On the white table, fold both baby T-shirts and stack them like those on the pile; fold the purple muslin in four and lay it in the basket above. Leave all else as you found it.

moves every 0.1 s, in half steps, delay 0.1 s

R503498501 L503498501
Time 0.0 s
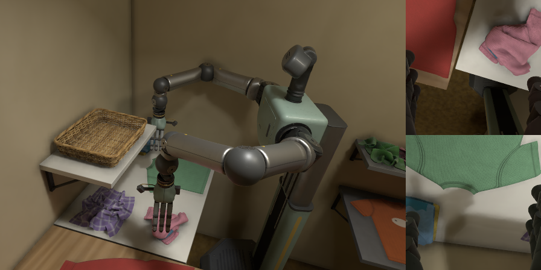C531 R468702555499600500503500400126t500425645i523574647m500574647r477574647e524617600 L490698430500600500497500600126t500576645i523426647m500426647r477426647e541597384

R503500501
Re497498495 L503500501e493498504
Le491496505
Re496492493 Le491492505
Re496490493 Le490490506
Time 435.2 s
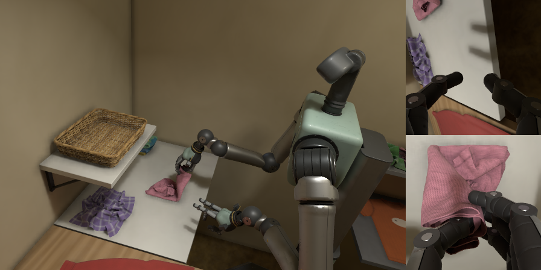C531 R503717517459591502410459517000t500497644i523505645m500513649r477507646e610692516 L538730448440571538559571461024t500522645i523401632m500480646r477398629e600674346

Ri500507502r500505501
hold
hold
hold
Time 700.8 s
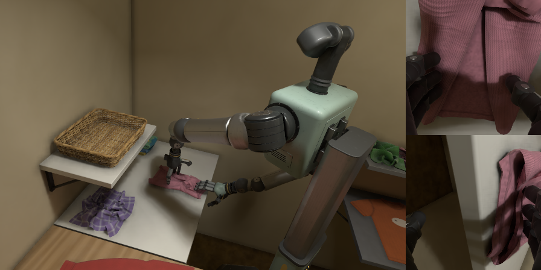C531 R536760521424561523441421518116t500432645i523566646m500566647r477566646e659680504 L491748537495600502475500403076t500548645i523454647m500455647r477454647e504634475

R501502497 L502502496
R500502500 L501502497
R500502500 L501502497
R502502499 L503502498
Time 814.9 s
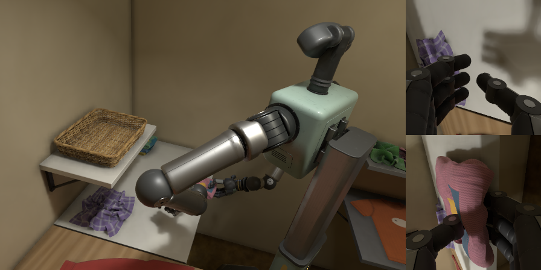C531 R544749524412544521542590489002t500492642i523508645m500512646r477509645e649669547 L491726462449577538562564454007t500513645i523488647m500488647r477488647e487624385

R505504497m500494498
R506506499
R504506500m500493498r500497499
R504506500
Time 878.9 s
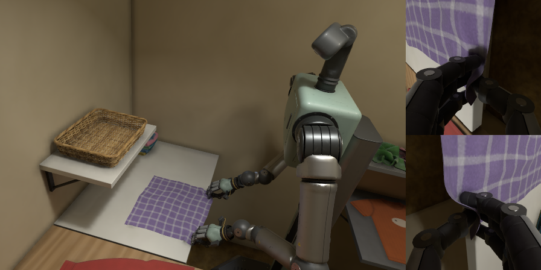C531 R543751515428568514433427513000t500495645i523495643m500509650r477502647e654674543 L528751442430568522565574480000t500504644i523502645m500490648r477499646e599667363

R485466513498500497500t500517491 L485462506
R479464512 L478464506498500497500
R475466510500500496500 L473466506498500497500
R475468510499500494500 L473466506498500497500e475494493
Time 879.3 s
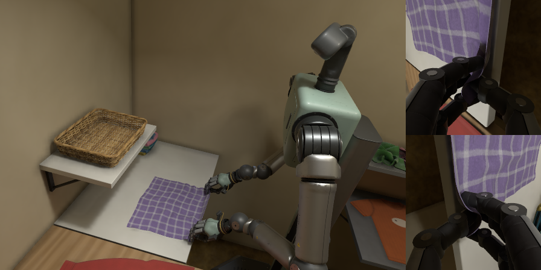C531 R540744517430570514432428513000t500495645i523495643m500510650r477493643e654673546 L525744443432570521567571479000t500504644i523503645m500490648r477506643e597666361

R474466511 L473466506498500497500
R475468510500500496500 L476468507498500497500
R476470511500500496500 L475470505498500497500
R476472511500500496500 L473472506498500497500
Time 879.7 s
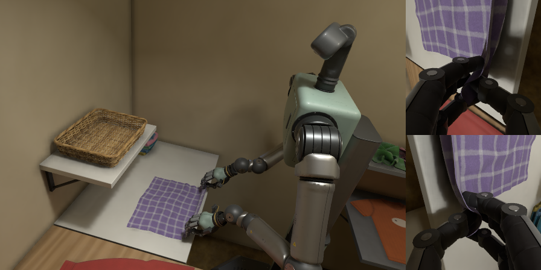C531 R534737519432573513429431514000t500495645i523495644m500509650r477493643e651674547 L519737445434572520569569478000t500504644i523503645m500490648r477506643e593665360

R476474511500500496500 L475474505499500494500
R474474511500500496500 L473472506
R474476511500500496500 L473474506498500497500
R474474511500500496500e475504510 L473474506498500497500
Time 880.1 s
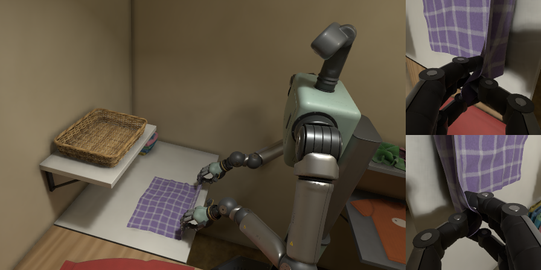C531 R528732521435575513426434514000t500495645i523496644m500509650r477493642e647675547 L513732446437575519572566478000t500504644i523503645m500490648r477506643e589665360

R476474511498500497500 L475474505497500495500
R475474512498500497500 L475474505
R475478512500500496500 L473478506500500496500
R472482512500500496500 L472482507500500496500
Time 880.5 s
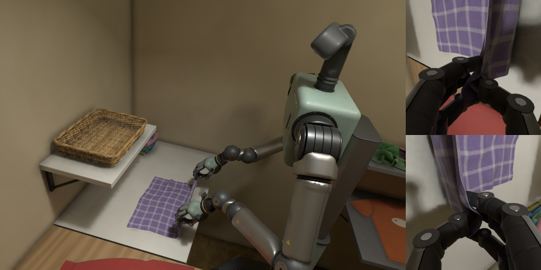C531 R523726523437577512424436515000t500495645i523496644m500509650r477493642e642676549 L508727448439577518574564477000t500504644i523503645m500490648r477506643e586665361

R470484513500500496500 L471484505497500495500
R471486514500500496500 L471486505497500495500
R471486514500500496500 L470486508500500496500
R471486514500500496500 L469486506500500496500
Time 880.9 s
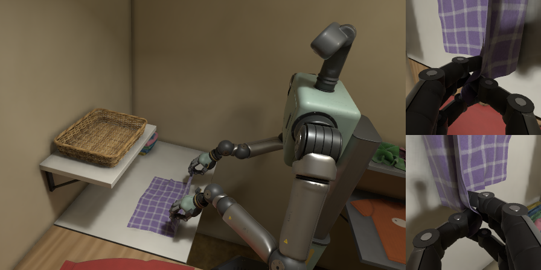C531 R516723525440579512422439515000t500495645i523497645m500509650r477493642e636677547 L501723450442579517576561476000t500504644i523503645m500490649r477506643e583667364

R471484514500500496500 L471486505497500495500
R471486514500500496500 L471488505497500495500
R467494515498500497500 L467494507500500496500
R463504517498502497500 L463504508500500496500
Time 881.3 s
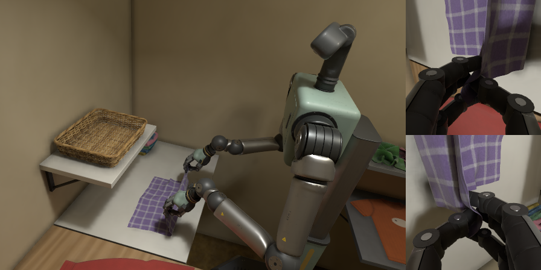C531 R510720527443581511420442515000t500495645i523497645m500509650r477493642e630679545 L494721452445581517578558476000t500504644i523502645m500490649r477506643e583671371

R462510518499502494500 L461510509497500495500
R462510518 L459510510497500495500
R462508518500500496500 L459508510498500497500
R464510518500500496500 L461510509498500497500e470506536
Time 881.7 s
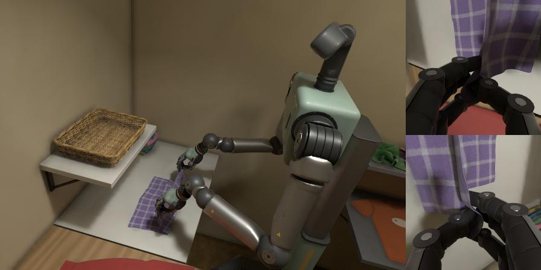C531 R501722530446583511418445516000t500495645i523498645m500510650r477493642e623680539 L485723454447583516580555475000t500504644i523502645m500490649r477506643e580674380

R466516517500500496500 L465516507498500497500e470504531
R468522516 L465522504500500496500e470502529
R471524514501500497500 L468524505500500496500e471500526
R471526514499500498500 L468524505498500497500e471498526
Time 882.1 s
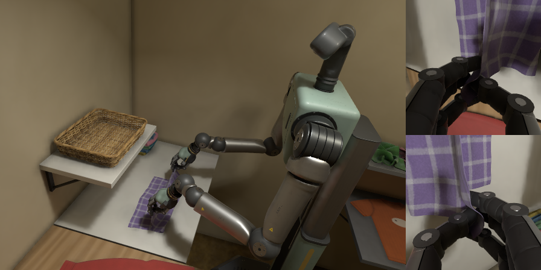C531 R493726533448585510417447516000t500495645i523498645m500510650r477493642e615680535 L477726457450585516581553475000t500504644i523502645m500490649r477506643e574675387

R471526514499500498500 L471526505
R472526516500500496500 L471528505498500497500
R473528513500500496500 L471530503498500497500
R475534512500500496500 L471532503498500497500
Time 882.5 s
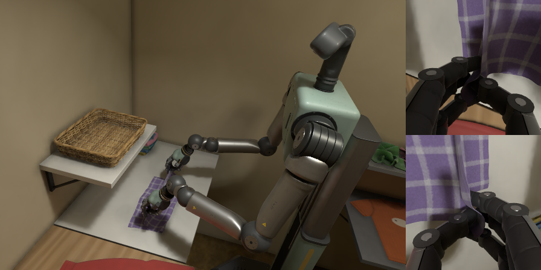C531 R486731535450586510415450516000t500496645i523498645m500510650r477493642e607680533 L471732459452586515582551474000t500504644i523502645m500490649r477506643e568675392

R476536511500500496500 L475534501498500497500
R478532510 L478532501500500496500
R487520510 L486520499
R498506508500500500500 L495508496499500498500
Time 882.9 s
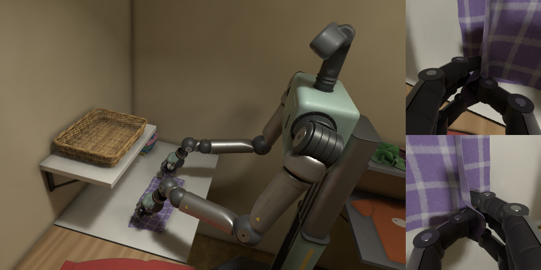C531 R481738536453588509414452517000t500496645i523498645m500510650r477493642e600678532 L465739460454588515584548474000t500504644i523502645m500490649r477506643e563674398

L501500495
hold
hold
hold
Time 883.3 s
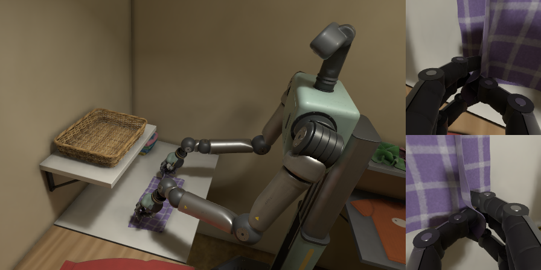C531 R481739536453588509414452517000t500496645i523498645m500510650r477493642e599678532 L465739460455588515584548474000t500504644i523502645m500490649r477506643e562674398

R498502501 L499504494498498501500
R495502499 L499504494
R495502499 L499504494
R495504499 L497506495
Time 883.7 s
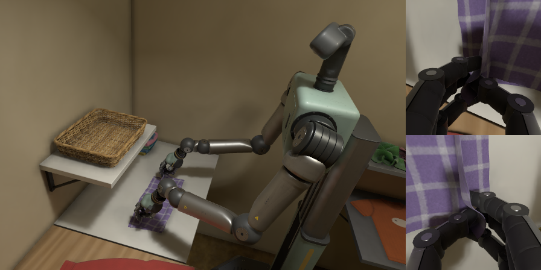C531 R480739536453588509414452517000t500496645i523498645m500510650r477493642e598677531 L464739460454588514584548474000t500503644i523502645m500490649r477506643e562674398

R493508500501502502500 L495510496
R491512501 L495514496
R490516503 L496516498
R490516503 L495516499
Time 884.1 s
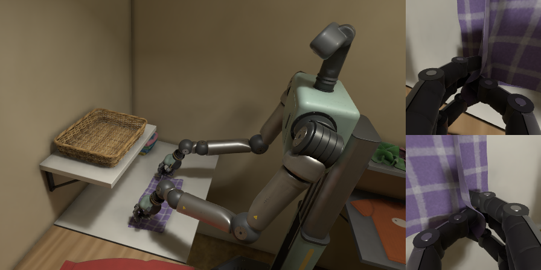C531 R477741535452587510414451517000t500496645i523498645m500510650r477493642e596677531 L463742459454588514584548474000t500503644i523502645m500490649r477506643e561673399

R491516505 L495518499
R494518506 L496520498
R494518506 L497522499
R496518505 L497520499
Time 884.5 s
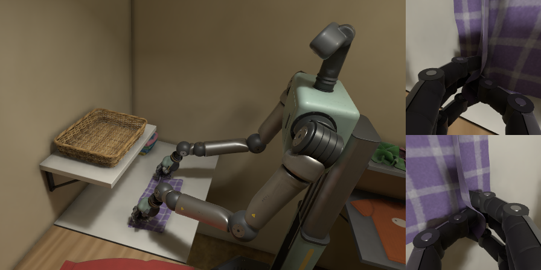C531 R475745536452587510414451517000t500496645i523498645m500510650r477493642e593676531 L461746460454588514584548474000t500503644i523502645m500490649r477506643e559673400

R498512504 L501512497
hold
R504500502 L502502496
hold
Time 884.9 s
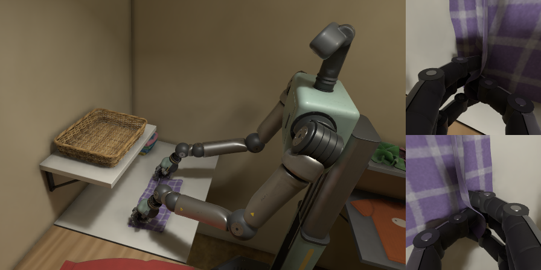C531 R474747536452587510414451517000t500496645i523498645m500510650r477493642e591675531 L461748460454588514584548474000t500503644i523502645m500490649r477506643e558672402

hold
R502500503499500491500 L501500497497500495500
R501500502497500483500 L502500499495500487500
R501498502496500481500 L500500500494500482500
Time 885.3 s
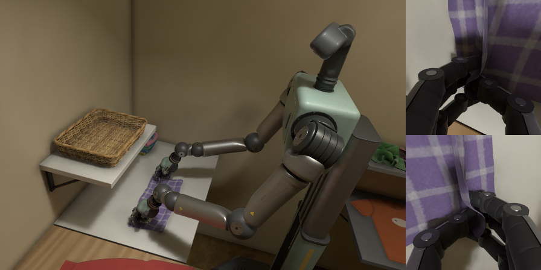C531 R474747536456589509412455517000t500496645i523498645m500510650r477493642e590675531 L461748460456589513585545473000t500503644i523502645m500490649r477506643e558672402

R501498502496500481500 L501500502494500482500
R501498502496500481500 L503498501494500482500
R503498501496500481500 L504498500493500481500
R504498500496498481500 L503498501493500481500
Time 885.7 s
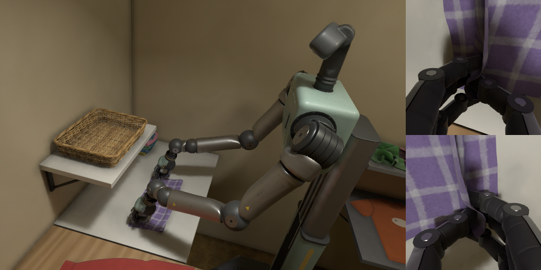C531 R474747536468595506407468519000t500496645i523498645m500510650r477493642e582671530 L461748460468594509590533472000t500503644i523502645m500490649r477506643e553670408

R503498501497498483500 L504498502494500482500
R503500501498500489500
R503500501 L503498501500500496500
hold
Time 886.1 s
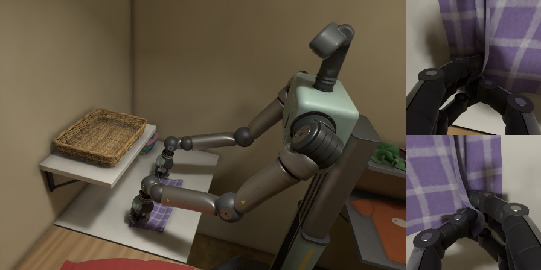C531 R474747536478597504404477519000t500496645i523498645m500510650r477493642e576667530 L461748460478597506593523472000t500503644i523502645m500490649r477506643e548667414

hold
hold
R494498501t500513492i500497498m500483493r500502501 L494496501500502500500t500489493i500504498m500513494r500498500
R488496503t500500497i500508500m500495495r500513503 L487494505t500502498i500492501m500503497r500487503
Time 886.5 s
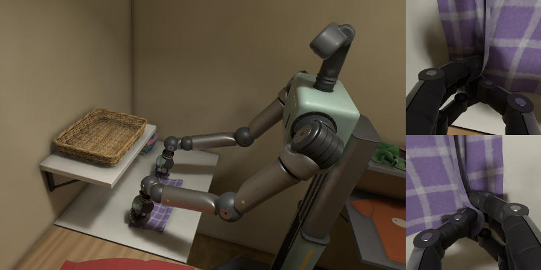C531 R474747536478597504404477519000t500496645i523498645m500510650r477493643e576667530 L461748460478597506593523472000t500503644i523502645m500490649r477506643e548667415

R488496503t500484500i500519502m500511498r500524504 L487492505t500518501i500481502m500490498r500480504
R494496501t500477501i500524502m500513498r500527503 L495496503t500524501i500476501m500485498r500476503
R497496499500500500500t500476501i500521501m500517498r500521501 L497494502t500523502i500482501m500484499
R497494499t500486501m500510499r500514501 L497496502t500514501i500486501m500491500r500485501
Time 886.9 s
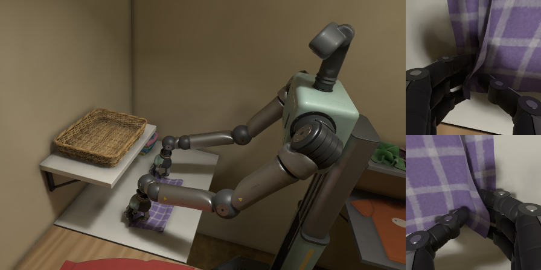C531 R472746536478597504404478519019t500482645i523516647m500519648r477516646e573665530 L458747461479597506593522471021t500519644i523484646m500480647r477486646e545665416

R496496500t500494500i500507500 L497496502t500506500i500492500
R496498500 L498496504t500502500
R496496500 L498496504
R497496502 L497496502
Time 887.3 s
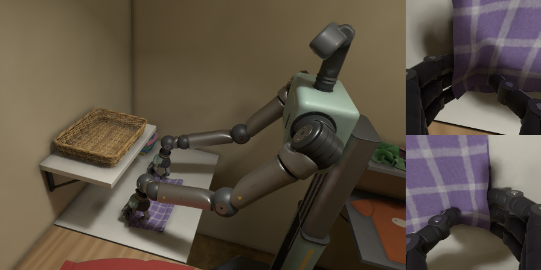C531 R470746536478597504404478519036t500472645i523526646m500526647r477526647e571664530 L457747462478597506593522471036t500528645i523474646m500474647r477475647e544664417

R497496502 L497496502
R498496501 L497496502
R498496501 L498496501
hold
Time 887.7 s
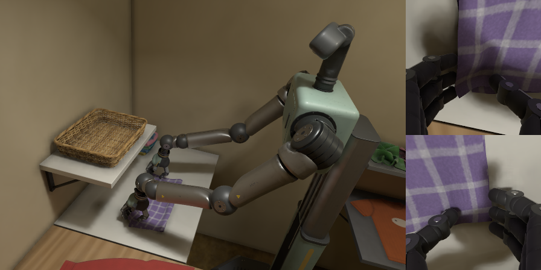C531 R469746537478597504404478519036t500472645i523526646m500526647r477526647e569663530 L455747462478597506593523471036t500528645i523474646m500474647r477474647e543663418

R502496499
hold
hold
L502498499
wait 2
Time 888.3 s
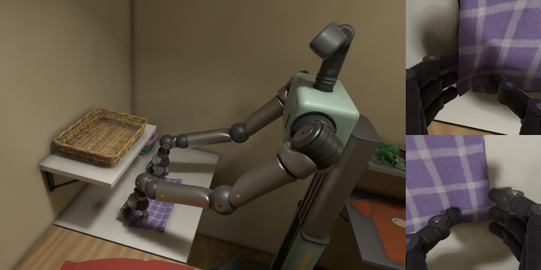C531 R469746537478597504404478519036t500472645i523526646m500526647r477526647e569662530 L455747462478597506593523471036t500528645i523474646m500474647r477474647e543663418

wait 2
L504496500
R504496500
hold
L503496498
